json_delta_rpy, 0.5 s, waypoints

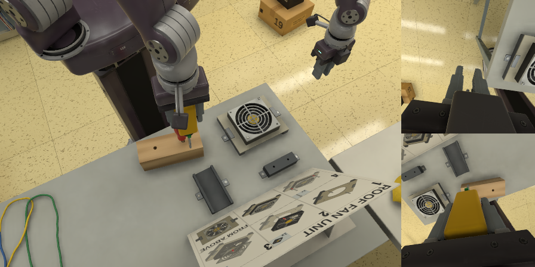R 380 -108 312, 0 -1 -100, -49 -87 1, 46. L 466 345 139, 1 -1 -100, -30 -95 1, 20. Base. Camera 642 -280 821, -36 29 -88, 69 72 -5

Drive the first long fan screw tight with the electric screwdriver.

{"right": {"position": {"x": 49.2, "y": 101.7, "z": -32.5}, "rotation": {"roll": 0.5, "pitch": -0.7, "yaw": 0.0}, "grip": 0.38}, "left": {"position": {"x": 5.2, "y": 8.3, "z": 2.1}, "rotation": {"roll": 0.3, "pitch": -0.1, "yaw": 0.0}}}
